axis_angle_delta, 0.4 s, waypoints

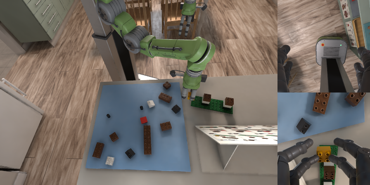R 502 -327 950, -1 -1 -100, -16 99 0, 39, tips 18 -28 146, 18 28 147, -18 17 145, -18 -18 145. L 370 118 987, 0 0 -100, 0 -100 0, 126, tips 18 74 147, 18 -74 147, -18 -74 147, -18 74 147. Base. Camera 526 -744 1565, -33 46 -83, 90 42 -13

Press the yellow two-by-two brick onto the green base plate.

right position: 2.3 2.2 -2.3; rotation: -0.01 -0.25 -0.97 2.2; gripper: 3.9; thumb: 0.0 0.0 0.0; index: 0.0 0.1 0.0; middle: 0.0 -1.6 -0.7; ring: 0.0 1.6 -0.7
base: 0.0 0.0 0.0
